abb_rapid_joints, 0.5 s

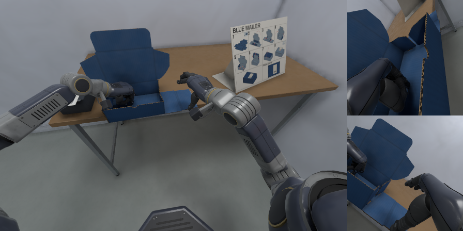R joints 49 45 -59 126 28 -66 26, 514 -114 909, 56 26 -79, 76 23 61, 96, tips 15 -12 123, 21 101 126, 4 106 125, -13 106 122, -28 102 104. L joints 45 85 -85 83 94 -47 -24, 599 120 815, 22 -8 -97, -55 82 -19, 0, tips 21 -44 81, 17 -50 125, 6 -44 74, -10 -40 66, -22 -38 60. Torso joints 381. Base. Head -8 48. Camera 107 -11 1241, 67 -10 -74, -14 -99 0
T_ROB_R: MoveAbsJ [49.4,44.9,-59.0,125.7,28.2,-65.7,26.2], vmax, fine, tool0;
T_ROB_R: g_MoveTo 96.0;
T_ROB_R: Set_thumb [14.8,-12.4,122.7];
T_ROB_R: Set_index [20.6,101.3,125.6];
T_ROB_R: Set_middle [3.8,106.5,125.2];
T_ROB_R: Set_ring [-12.7,106.3,121.5];
T_ROB_R: Set_little [-27.6,101.9,103.5];
T_ROB_L: MoveAbsJ [44.7,84.5,-84.7,82.6,94.0,-46.9,-24.4], vmax, fine, tool0;
T_ROB_L: g_MoveTo 0.0;
T_ROB_L: Set_thumb [21.2,-43.8,80.5];
T_ROB_L: Set_index [16.9,-49.7,125.0];
T_ROB_L: Set_middle [5.9,-43.8,74.1];
T_ROB_L: Set_ring [-10.1,-40.2,66.4];
T_ROB_L: Set_little [-22.1,-38.3,60.1];
Set_torso [381.1];
Set_base [0.0,0.0,0.0];
Set_head [-8.3,47.7];

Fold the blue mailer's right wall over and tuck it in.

T_ROB_R: MoveAbsJ [57.8,27.8,-73.0,118.7,15.0,-46.2,15.0], vmax, fine, tool0;
T_ROB_R: g_MoveTo 95.9;
T_ROB_R: Set_thumb [15.1,-12.1,122.8];
T_ROB_R: Set_index [20.9,105.5,123.7];
T_ROB_R: Set_middle [3.9,106.7,125.2];
T_ROB_R: Set_ring [-12.8,106.5,121.4];
T_ROB_R: Set_little [-27.4,103.8,102.3];
T_ROB_L: MoveAbsJ [44.0,83.7,-85.8,81.7,93.5,-46.9,-24.8], vmax, fine, tool0;
T_ROB_L: Set_thumb [21.1,-43.9,80.6];
T_ROB_L: Set_index [15.0,-62.7,127.4];
T_ROB_L: Set_middle [5.9,-43.8,74.0];
T_ROB_L: Set_ring [-10.2,-40.2,66.3];
T_ROB_L: Set_little [-22.1,-38.3,60.0];
Set_base [0.1,0.0,0.0];
Set_head [-8.1,47.7];
